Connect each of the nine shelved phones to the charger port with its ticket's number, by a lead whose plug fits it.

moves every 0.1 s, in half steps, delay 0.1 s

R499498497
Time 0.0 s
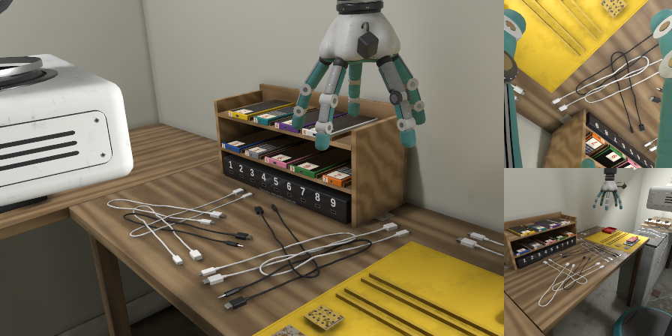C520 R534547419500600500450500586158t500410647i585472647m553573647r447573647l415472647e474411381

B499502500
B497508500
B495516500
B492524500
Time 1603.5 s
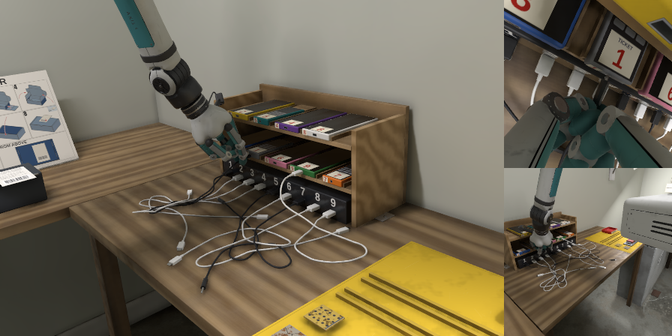C520 R484593527551584516528501404004t500499643i479507590m504512648r515502613l509495616e424452475

hold
R504494505
hold
hold
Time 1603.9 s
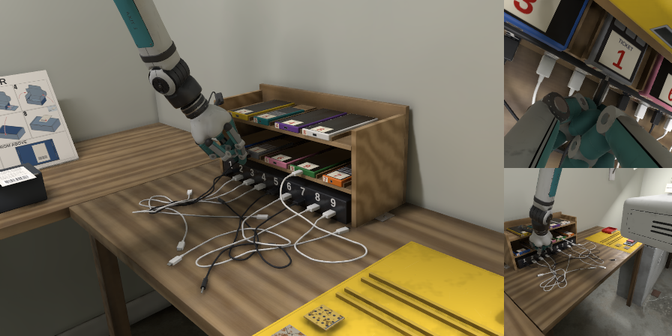C520 R484593527551584516528501404004t500499643i479507590m504512648r515502613l509495616e423452475

hold
hold
R506494506
hold
R507496504
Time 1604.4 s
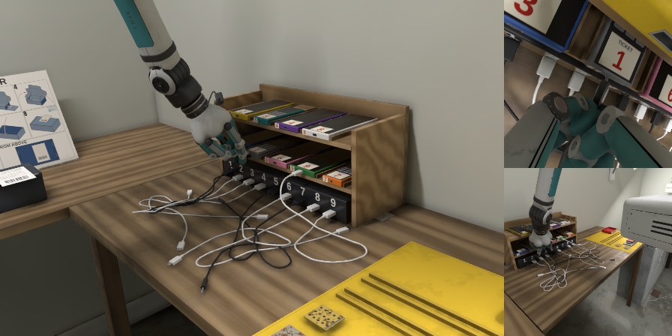C520 R484593528551584516528501404004t500499643i479507590m504513648r515502613l509495616e423452475

R507496504
R507496504
R508496507
hold
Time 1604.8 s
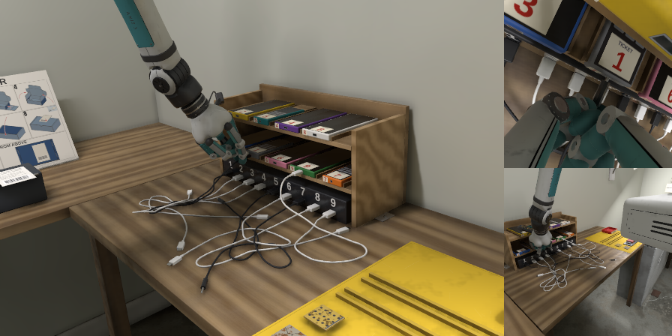C520 R484593528551584516528501404004t500499643i479507590m503513648r515502613l509495616e423452475

hold
R508494507
hold
R509494505
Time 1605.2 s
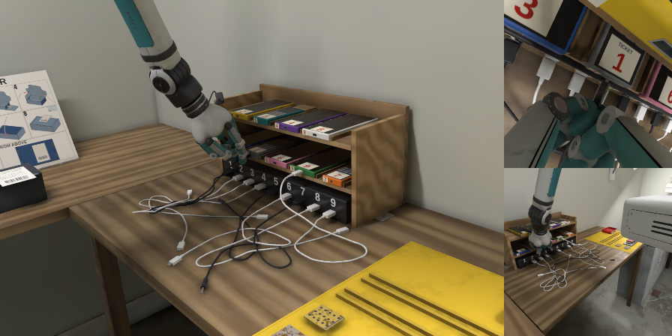C520 R484593528551585516528501404004t500499642i479507590m503513647r515502613l509495616e423452475

hold
hold
hold
R509496505
hold
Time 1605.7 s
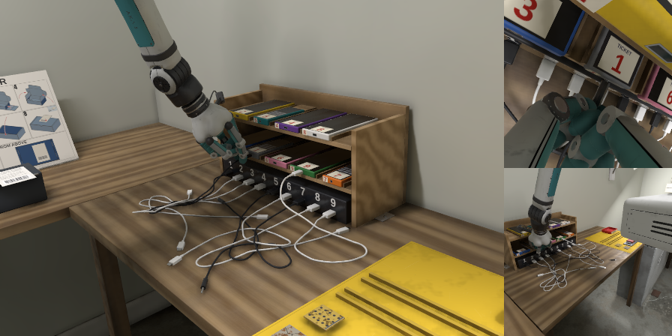C520 R485593528551585516528501404004t500499643i479507590m503513648r515502613l509495616e423452475

hold
R510496503
hold
R510498506t500493503r497485485
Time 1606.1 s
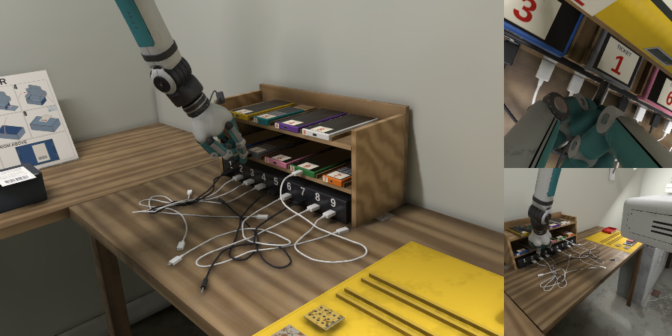C520 R485593528551585516528501404004t500499642i479507590m503513648r515502613l509495616e424452475

Rt500492502
Rt500492501
R508498507t500496498
R508496507t500501496
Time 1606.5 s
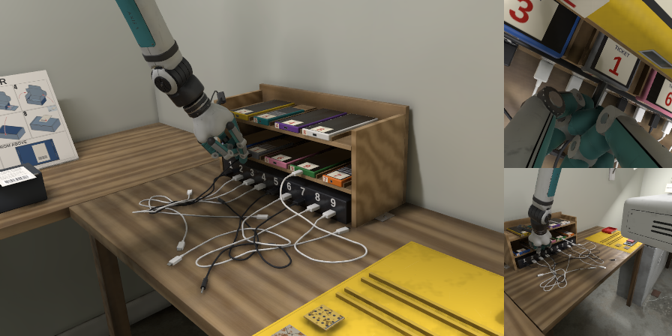C520 R486593528551584516528501404005t500494642i479507589m501510645r515501613l509494616e424453475

Rt500507494
hold
hold
R503494502
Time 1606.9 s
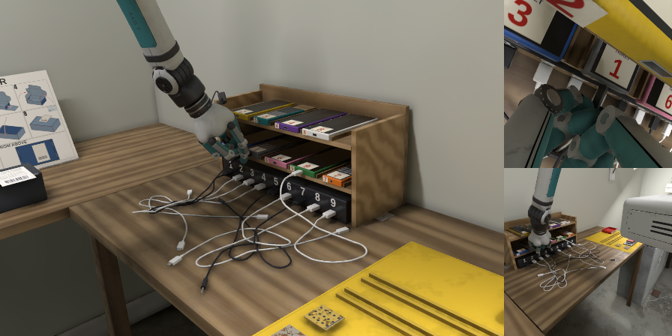C520 R486593529551584516528501404004t500496638i479507589m501510645r515501613l508494616e424453475

Rt500506499r497488488l506511487
R502494501t500510496
R501496498502500501500t500514493
R499496497503500502500t500515489
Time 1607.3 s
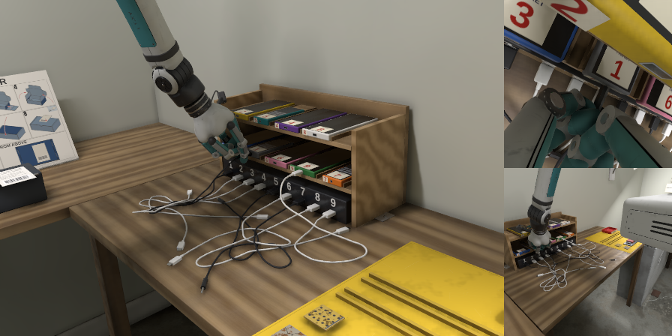C520 R486593529551584516528502404003t500498639i479507590m501511646r515501613l508494616e424453475

R498496495
R497496494503500502500t500510491r497488488
R495498493
hold
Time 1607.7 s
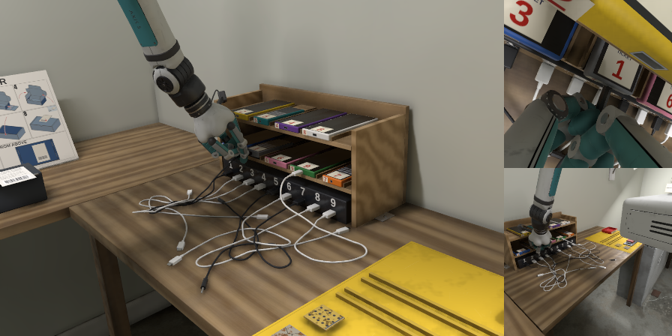C520 R485593528550585518528504404002t500501638i479507590m502511646r515502613l508494616e424452474

hold
hold
Rt500489500m504506501
Rt500487504m506505501
Rt500487503m508504501
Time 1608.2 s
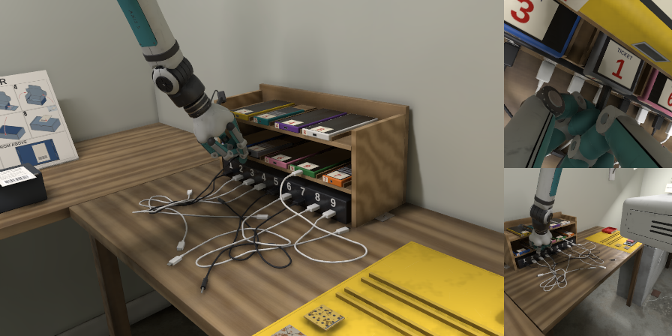C520 R485593528550585518528504404008t500493638i479507589m504513646r515502613l508494616e424452474

Rt500487502m509503500l506510487
Rt500487501m508504500
Rt500484503m505506500
Rt500485503m504508500
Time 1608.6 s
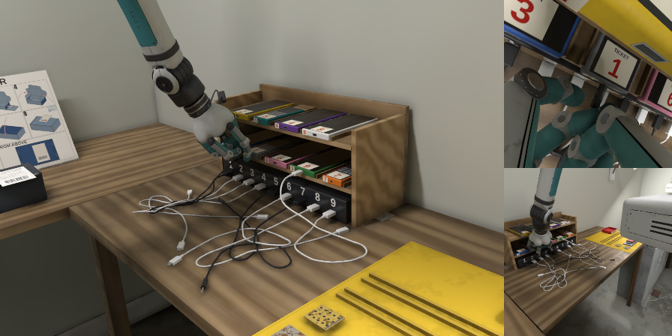C520 R485593528550585518528504404022t500479641i479507589m513516646r515502613l508494616e424452474

Rm503506500
Rt500494502
Rt500497502
Rt500498502
Rt500498501
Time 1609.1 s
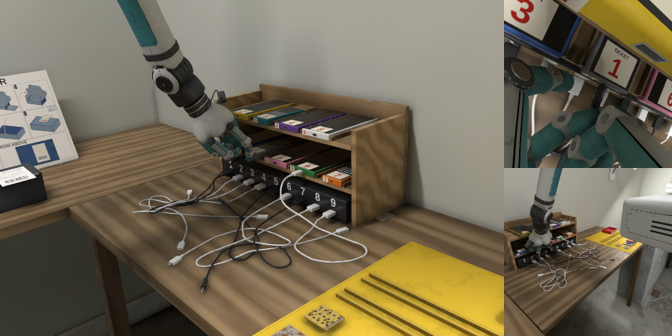C520 R485593528550585518528504404036t500465645i479507589m516523646r515502613l508494616e424452474

R497496496502498501500t500497501r497485485l507511483
R491488491503494502500t500498501
R484480484507490504500
R481474480509488505500
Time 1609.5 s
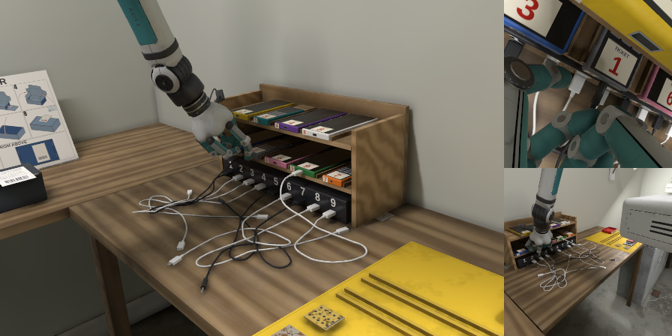C520 R484592528548585521531506405038t500462646i479507589m516523646r515501613l508494616e424450473

R481476480506488506500
R489486487504492505500
R497496494
R499500497500500500500
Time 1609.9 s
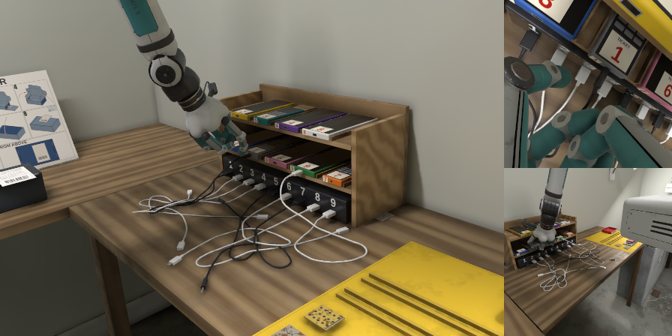C520 R481588525544585528537511408038t500462646i479507589m516523646r515501613l508494616e424444469

hold
hold
R489494487498500503500t500502495i512496530m508511498r490494499l493506509
R479490479493500508500t500506488i563480562m506508494r472519518l436488536
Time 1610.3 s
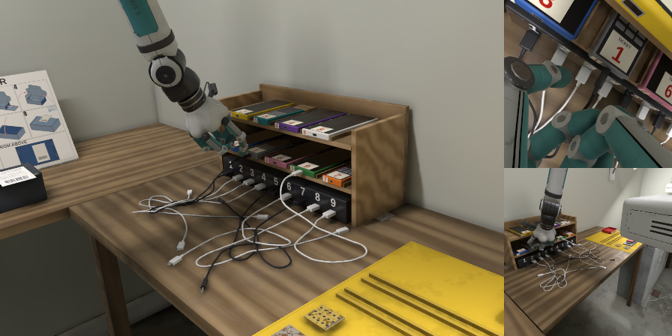C520 R481588525543586528537511408038t500462646i478507590m517523646r515501613l508494616e424444469

R478488478492502510500t500506487i627459543m503504490r470523518l379469510
R477488480492502510500t500504491i629461516m498497488l391468496
R476488477492500510500t500503497m496494492r490509504
R478490478492502510500t500500499i531491481m498496496r496504501
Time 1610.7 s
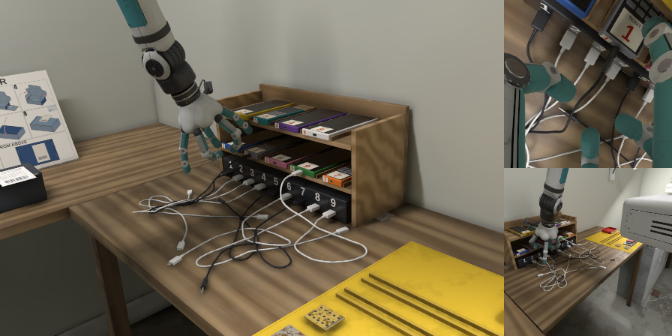C520 R475586520537590522536508407043t500470633i587471646m519527635r486522632l399467638e422441467

R489488487497506505500t500499501i521494485r498501501
R495490488503512504500i517496488
R498494483505520503500t500500499i517496487r499500500l499500500
R499496477505526503500i516496487r498500500
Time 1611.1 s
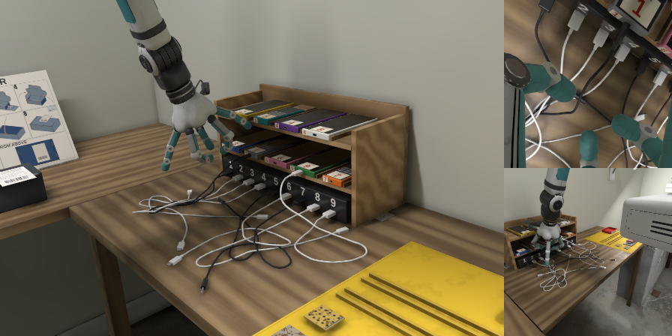C520 R472586516534593518527508404044t500470634i602466637m518524633r484524633l386463628e421438466

R498498474505530503500i516496487l501500501
R497502473504530505500i512497489
R493504471503530504500i509498491l499499499
R491502470503528504500i502500498
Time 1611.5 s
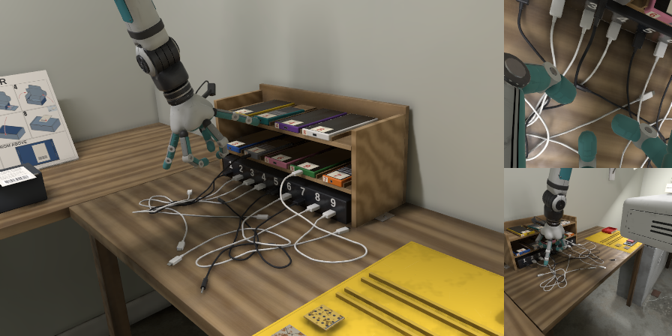C520 R472586511534593514508511401044t500470632i618462624m518524633r482524633l389464631e421437465

R491502470504528505500i495501505
R493502471503530504500i493502507
R493504471503528504500
R492504473503528504500
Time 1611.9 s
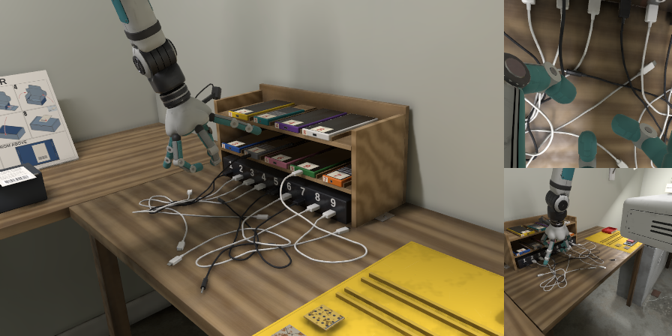C520 R470587505534594508486513402044t500470632i615463627m518524633r482524633l387463629e421437465

R493502471503530504500
R493502471503528504500
R493502471503528504500
R493502471502530505500
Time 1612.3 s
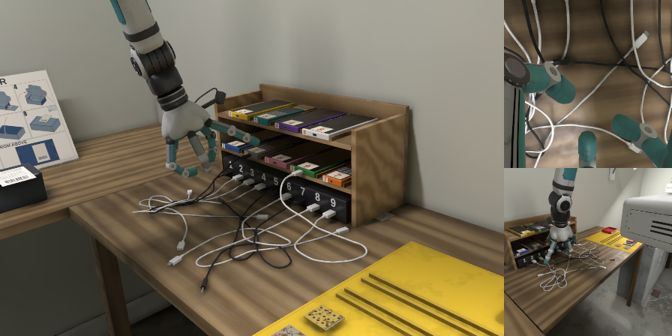C520 R469588499532595503464515408044t500470632i613464628m518524633r482524633l387463629e422436464

R493502471503530504500
R493502471501530503500
R493502471501530503500
R492504473503530504500
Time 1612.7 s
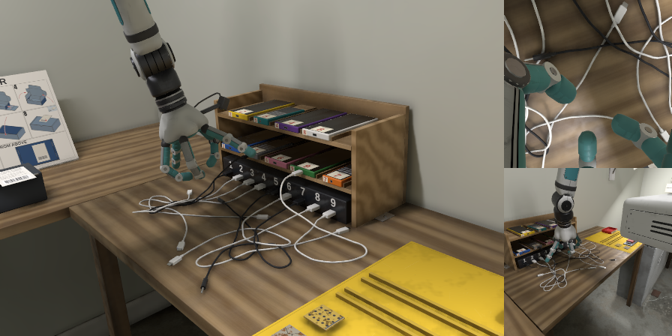C520 R467589492529596496441514421044t500470632i613464628m518524633r482524633l387463629e423436463

R493504471503530504500
R493502471501530503500
R493502471501530503500
R493502471501530503500
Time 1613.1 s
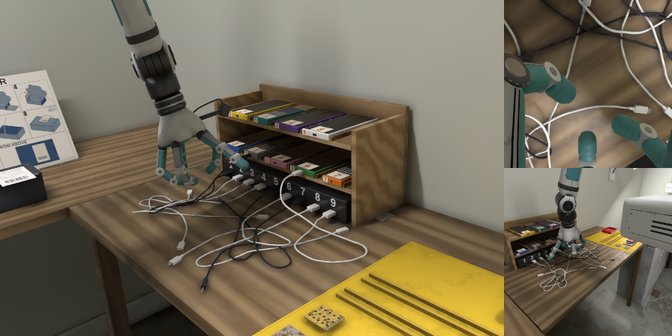C520 R466590487525596492426514434044t500470632i613464628m518524633r482524633l387463629e423436462

R493504471501530503500
R494504474499530502500
R492502473499530502500
R493502471502532501500
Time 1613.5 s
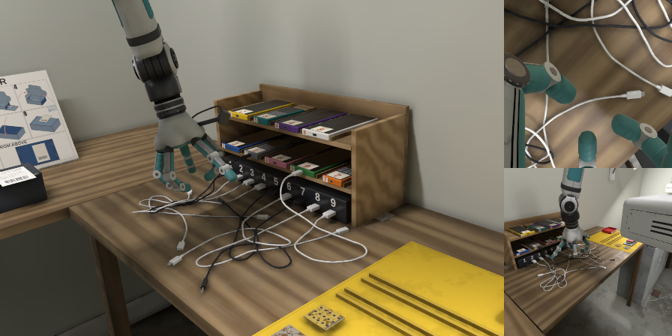C520 R465591481521597486412512454044t500470632i613464628m518524633r482524633l387463629e425436461

R493502471502532501500
R495502472499532502500
R493502471499532502500
R493502471499532502500
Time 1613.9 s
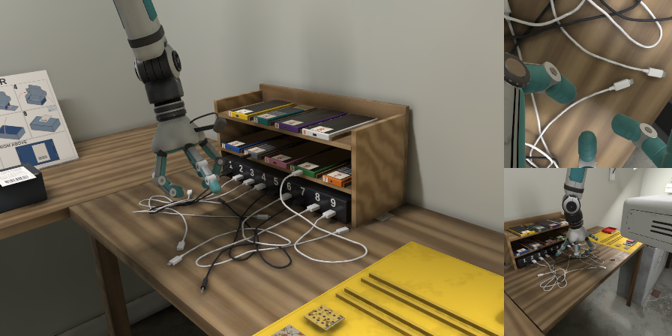C520 R463592475515597481403512480044t500470632i613464628m518524633r482524633l387463629e427436459

R493502471499532502500
R495504472499532502500
R493504471499532502500
R493502471500534500500
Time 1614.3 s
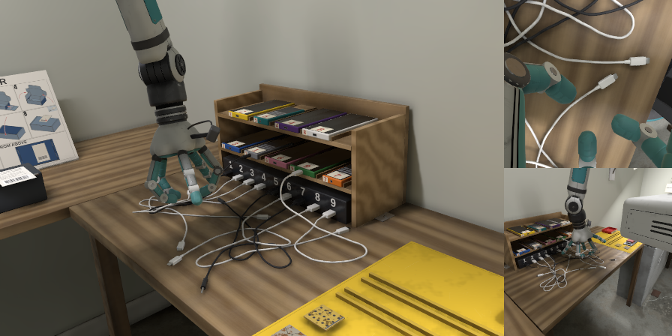C520 R462593469509597478401510504044t500470632i613464628m518524633r482524633l387463629e429437458

R493502471500534500500
R495502472499534502500
R495504472499534502500
R493504471499534502500
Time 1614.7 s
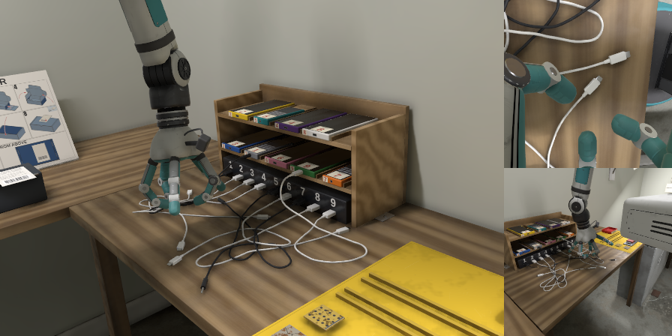C520 R460594464503597476404510527044t500470632i613464628m518524633r482524633l387463629e431437456

R493504471496534503500
R493502471497534501500
R495502472499534502500
R495502472499534502500
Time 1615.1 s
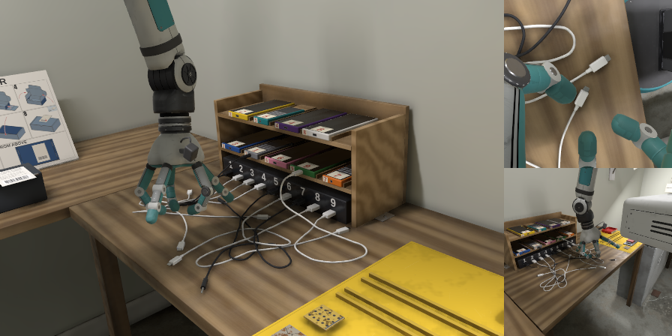C520 R459595458496597474415510551044t500470632i613464628m518524633r482524633l387463629e434438453

R497502477497528501500
R497500485497520501500
R498500492499510502500
hold
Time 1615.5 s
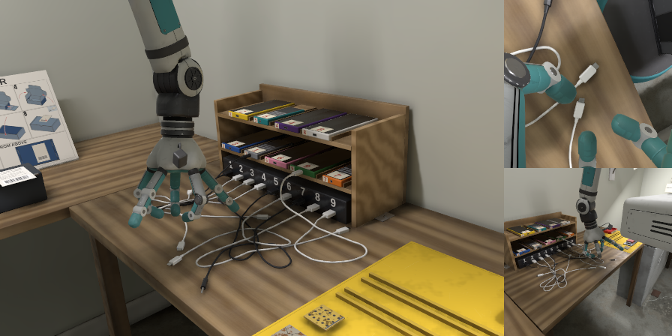C520 R458595454489596474426509567044t500470632i613464628m518524633r482524633l387463629e437439450

hold
R499498497
Ri498500501r504495503l498499497
Ri487504510l506502506
Ri479506514r503496504l518506514
Ri479507513r500500505l514505511
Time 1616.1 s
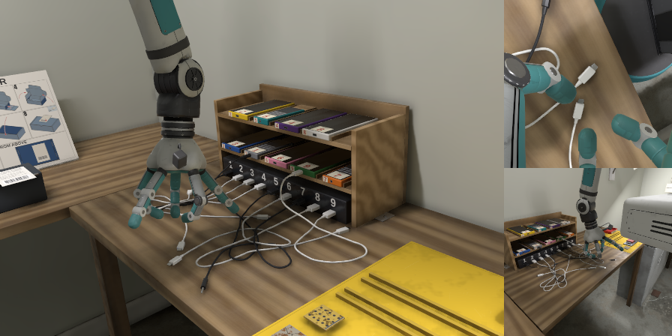C520 R458595454489596474426509567041t500470632i607465634m518524633r485520636l391464632e437439450

Ri478507511r498503505l521507513
Ri477508509r497504505l522507511
Ri477508507r497505505l521507509
Ri476508505r497505505
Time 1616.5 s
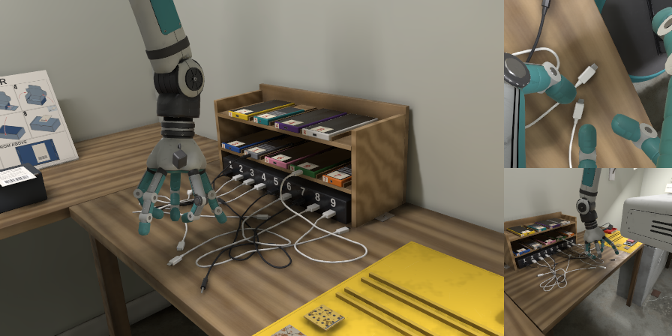C520 R458595454489596474426509566043t500470632i579474648m518524633r483523642l420474651e437439450

Ri476508503r497504504l506502502
Ri476508501
Ri476507499
Ri477507497l499500500
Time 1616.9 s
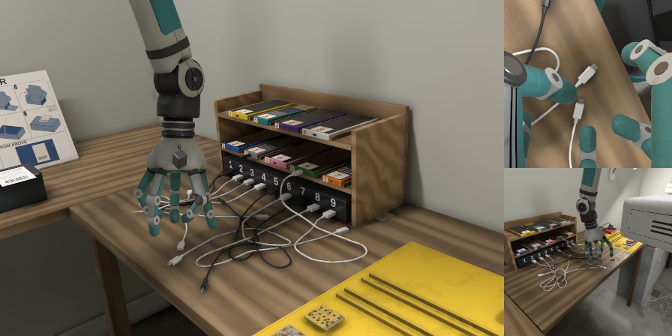C520 R458595454489596474426509566047t500471633i551484652m518524633r479528647l431477655e437439450

Ri477507495
Ri478507493l501500500
Ri479507491l502501500
Ri480507490l503501500
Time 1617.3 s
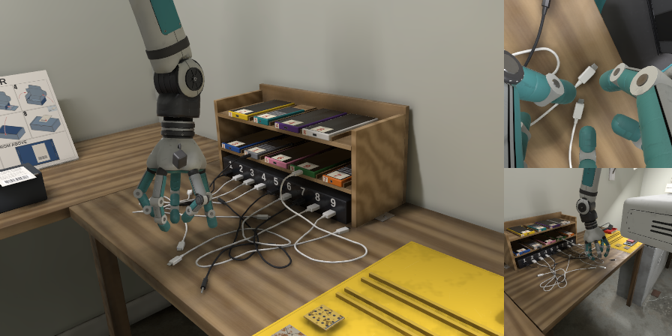C520 R458595454489596474426509566047t500470632i527491647m518524633r479528647l431478655e437439450

Ri481506488l505502500
Ri482506487l507502500
Ri484505485l509503500
Ri485505484l509503500
